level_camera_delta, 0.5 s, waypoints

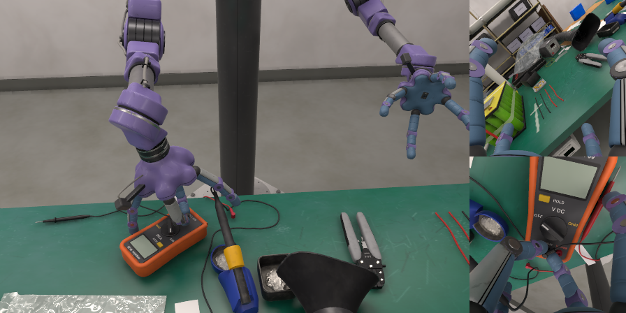R -111 665 633, 23 97 3, -15 0 99, 7, tips 0 -13 177, 115 0 177, -2 13 177, -116 0 177. L 477 567 853, -22 7 -97, -97 -13 21, 195, tips 0 110 179, 110 0 179, 0 -110 179, -110 0 179. Camera 723, 0 62 78, 100 0 0

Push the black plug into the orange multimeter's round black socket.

R500491500500500500503t500499500i500500500m500502500r500500500 L500500500
